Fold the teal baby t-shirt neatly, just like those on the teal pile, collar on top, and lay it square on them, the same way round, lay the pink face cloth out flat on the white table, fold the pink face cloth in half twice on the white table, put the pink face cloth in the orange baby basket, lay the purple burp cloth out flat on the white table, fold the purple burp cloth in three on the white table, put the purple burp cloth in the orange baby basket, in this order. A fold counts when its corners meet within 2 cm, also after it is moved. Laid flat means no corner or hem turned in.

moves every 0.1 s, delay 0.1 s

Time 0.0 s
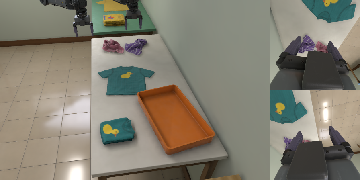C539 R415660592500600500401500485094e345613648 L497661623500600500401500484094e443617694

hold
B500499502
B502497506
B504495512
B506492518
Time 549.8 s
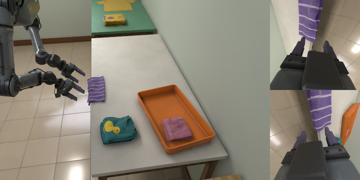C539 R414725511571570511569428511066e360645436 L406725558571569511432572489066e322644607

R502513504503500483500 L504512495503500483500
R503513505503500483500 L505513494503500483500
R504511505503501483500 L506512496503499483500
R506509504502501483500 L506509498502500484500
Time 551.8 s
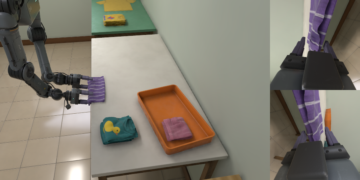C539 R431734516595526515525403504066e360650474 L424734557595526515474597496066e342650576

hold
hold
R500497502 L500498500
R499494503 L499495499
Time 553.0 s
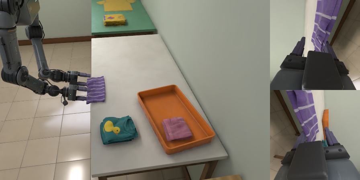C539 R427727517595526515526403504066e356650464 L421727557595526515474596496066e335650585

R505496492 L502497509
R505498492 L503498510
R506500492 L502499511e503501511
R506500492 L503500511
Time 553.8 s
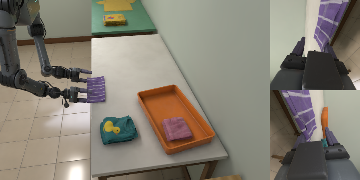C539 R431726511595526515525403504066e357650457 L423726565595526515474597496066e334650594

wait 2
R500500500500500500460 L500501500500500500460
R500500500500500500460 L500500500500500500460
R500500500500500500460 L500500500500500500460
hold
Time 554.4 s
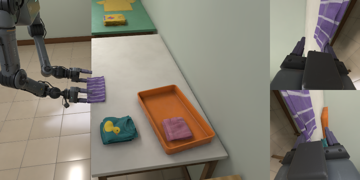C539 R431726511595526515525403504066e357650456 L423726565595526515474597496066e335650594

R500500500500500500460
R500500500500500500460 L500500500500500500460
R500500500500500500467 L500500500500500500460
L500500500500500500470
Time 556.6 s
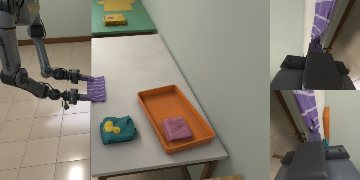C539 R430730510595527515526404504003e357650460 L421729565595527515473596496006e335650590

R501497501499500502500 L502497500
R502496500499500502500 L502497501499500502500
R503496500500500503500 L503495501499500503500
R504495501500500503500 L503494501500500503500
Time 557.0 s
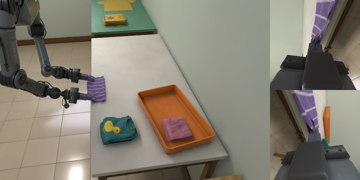C539 R431728510594530515529405505003e357650456 L422728565594530515470595495006e335650594

R504493501499500503500 L504494500500500503500
R505492501499500504500 L505492500499500504500
R506491500499500505500 L506490501499500504500
R507488501500499505500 L507488501499500505500
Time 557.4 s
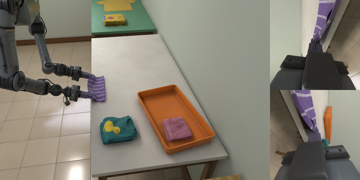C539 R433724511592536514536407506003e359649449 L425724565592536515464593494006e333649601

R508487501500500505500 L508487501499500505500
R510485501499500506500 L509486502499500506500
R511483502498500507500 L511484503499500507500
R512481502499500508500 L513480502499500508500
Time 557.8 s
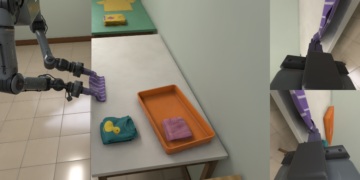C539 R437719511589544514543410507003e360647443 L428719566589544514457590493006e333648606

R514479502499500508500 L514478502499501508500
R517477502498500508500 L516477502498500508500
R519476503499499508500 L518476503498500508500e510498512
R521477504499498508500 L519477503499499508500e512500508
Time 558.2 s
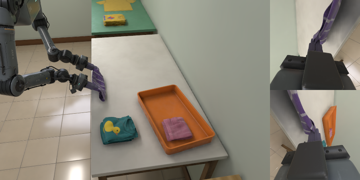C539 R443709513583555513554416509003e364646438 L434709567582555513446584491006e334646613

R522478504498498508500 L519478503499497508500e513502501
R524479503498497507500 L521479502498496507500e514503495
R526480503499496506500 L522480502498496506500
R528481502499496506500 L522482502499496506500
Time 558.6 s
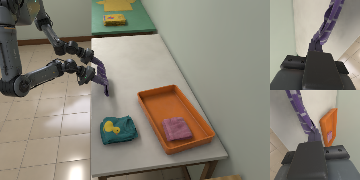C539 R453699514575564515563423513003e371644434 L443699568575564515437577487006e340647614

R527482502499496506500 L521483502499496506500
R526484503499497505500 L520484501499497505500
R524487502499497504500 L518485500499497504500
R521488503499497504500 L516488501499498503500
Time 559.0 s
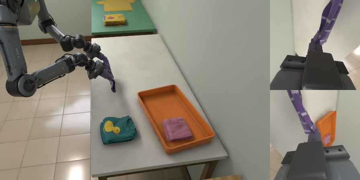C539 R465692515569570517568429518003e379643432 L452692569569571517432571482006e348649610

R519489502499498504500 L515490500499498503500
R517490502500498503500 L513491501500498503500
R516492501500498502500 L512491501500498503500
R514493501500499502500 L510493500
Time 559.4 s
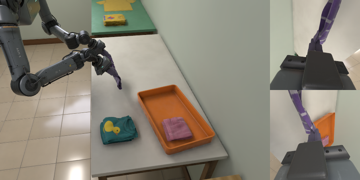C539 R474687516565574519571432521003e383643434 L459687569565574519429567479006e355649606

R512493501500499502500 L509494500499499502500
R507496501 L505496501
L502498500
hold
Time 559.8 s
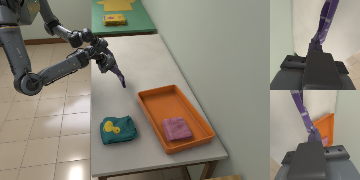C539 R478685516563575520572434522003e384644437 L462685569563576519428565478006e360649604

hold
hold
hold
hold
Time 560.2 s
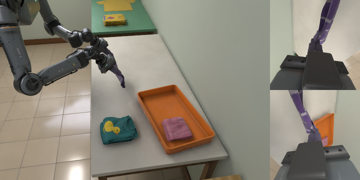C539 R478685516563575520572434522003e384644437 L462685569563576519428566478006e360649604

hold
hold
R500500500499500501500
hold
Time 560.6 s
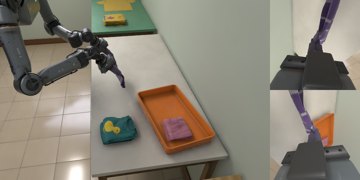C539 R478685516563575519572434522003e384644437 L462685569563576519428566478006e360649604

R500499500500500500500
hold
R500500500
hold
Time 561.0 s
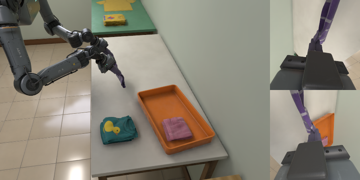C539 R478685516563575519572434522003e384644437 L462685569563576519428566478006e360649604

hold
hold
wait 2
B502499500
B506495500
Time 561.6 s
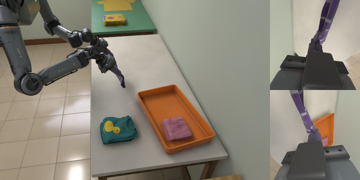C539 R478685516563575519572434522003e384644437 L462685569563576519428566478006e360649604

B513490501
B520484501
B527479501
B533474501
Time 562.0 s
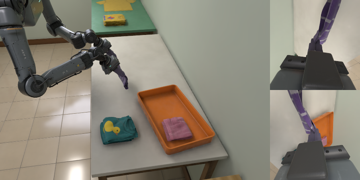C539 R485685513563575519572434522003e390644434 L469685565563576519428566478006e366649600

B538469502
B543466502
B547463502
B550461502
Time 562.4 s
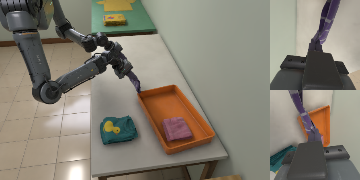C539 R505685502563575519572434523003e409644424 L488685554563576519428566477006e384649590

B552459502
B553458502
B553458502
B553459502
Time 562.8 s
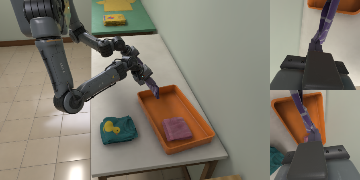C539 R531685488563575520572434523003e435644410 L514685541563576520428566477006e409649576

B551460502
B548462502
B545465502
B540468502
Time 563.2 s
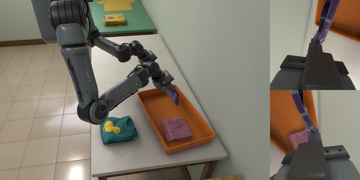C539 R556685476562575520572434524003e461644397 L539685528562576520428566476006e434649562

B535472502
B529477501
B523482501
B516488501
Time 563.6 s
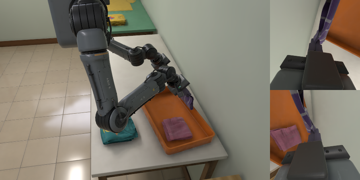C539 R573685467562575521572434524003e479644387 L556685519562575520428566476006e451649553

B509493500
hold
hold
hold
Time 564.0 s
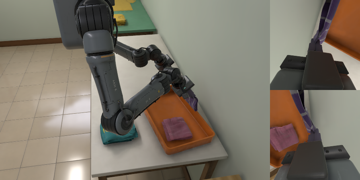C539 R577685465562575521572434524003e485644384 L559685517562576520428565476006e457649550

hold
hold
hold
hold
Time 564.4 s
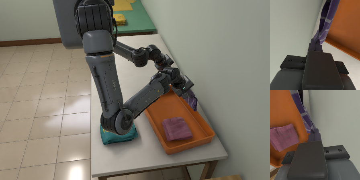C539 R576685466562575521572434524003e485644384 L559685518562576520428566476006e456649550

hold
hold
hold
hold
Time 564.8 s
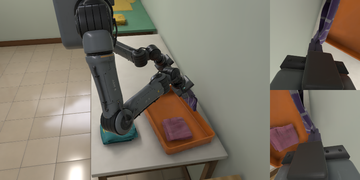C539 R577685466562575521572434524003e485644384 L559685518562576520428566476006e457649550

hold
hold
R500503500 L500503500
R500506499 L500506499
R500507499 L500507499
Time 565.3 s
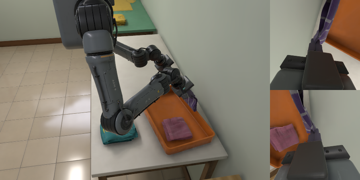C539 R577686466562575521572434524003e485644384 L559686518562576520428566476006e456649550

R501508499 L501508499
R501509500 L501509499
R500509500 L501510499
R500511499 L500512500
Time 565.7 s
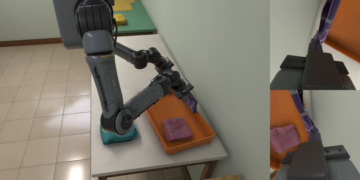C539 R577690465562575521572434524003e485644385 L560689517562575520428566476006e455650549

R501513499 L501513500
R501515499 L501514499
R501517500 L501517499
R501520500 L501520500
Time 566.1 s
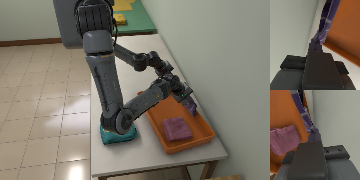C539 R577696465562575521572434524003e485645385 L560696517562576520428566476006e453650548

R502522501 L501522501
R502523500 L501523500
R501523500 L501523500
R497520499 L498519499
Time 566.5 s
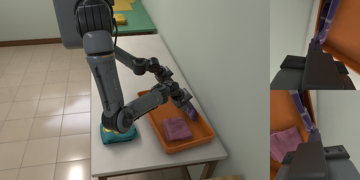C539 R578706465562575521572434524003e485645387 L561706517562576521428566476006e452650546

R493516498 L494515499
R489513497 L490514497
R487512495 L486514495
R486512495 L485513495
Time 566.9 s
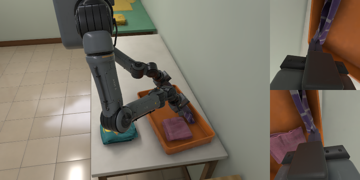C539 R575713464562575521572434524003e484646388 L558713516562576520428566476006e450651545

R485513495 L485514495
R485512496 L485515495
R486511495 L485515495
R488510495 L486514495
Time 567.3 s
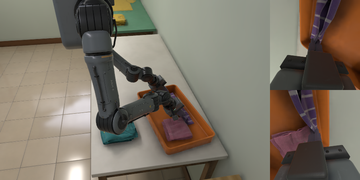C539 R568718462562575521572434524003e480646386 L551719514562575520428566476006e446651543

R489508496 L488513495
R491506497 L490510496
R493504498 L492508497
R494504498 L493507497
